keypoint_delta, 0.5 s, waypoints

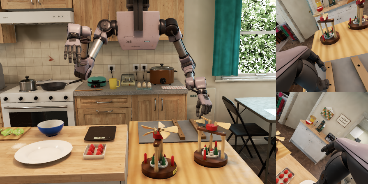R -309 134 1334, 5 97 -25, 18 -26 -95, 96, tips 15 -12 123, 26 105 124, 5 106 125, -16 106 122, -40 102 103. L 374 502 1569, -24 97 -6, -33 -2 94, 11, tips 15 -27 124, 22 -62 125, 5 -43 74, -11 -40 66, -27 -38 59. Base. Camera 1485, 0 21 98, 100 2 0

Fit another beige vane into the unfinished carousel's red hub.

R500500500500500500500500500 L488542610538507507534506517t500495500i500502500r500500500l500500500 B500500500
